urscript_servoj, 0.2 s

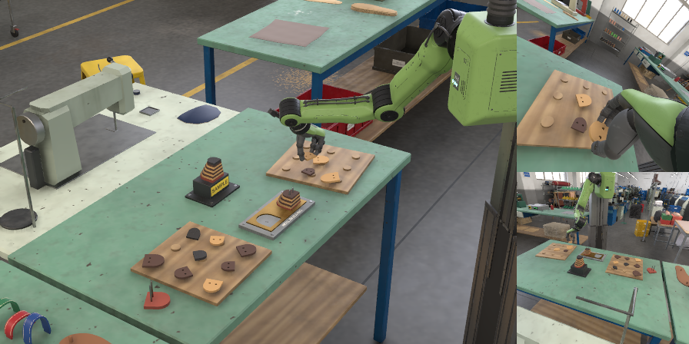R joints 16 31 69 -113 134, 379 -488 117, 2 -6 -100, -85 -52 2, 34, tips 15 22 124, 24 70 125, 6 70 125, -10 43 56. Torso joints 923. Base. Camera 903 1614 1283, -15 -86 -49, -98 17 -1
servoj([0.2863, 0.5354, 1.2061, -1.9795, 2.3307])
rq_move(166)
set_thumb([0.015, 0.022, 0.124])
set_index([0.024, 0.070, 0.125])
set_middle([0.006, 0.070, 0.125])
set_ring([-0.010, 0.043, 0.056])
set_torso([0.923])
set_base([0.000, 0.000, 0.0000])

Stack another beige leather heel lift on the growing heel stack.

servoj([0.2875, 0.5342, 1.2039, -1.9784, 2.3312])
rq_move(205)
set_thumb([0.018, 0.052, 0.114])
set_index([0.022, 0.055, 0.121])
set_middle([0.006, 0.055, 0.119])
set_ring([-0.010, 0.042, 0.056])
set_base([-0.022, -0.001, 0.1104])
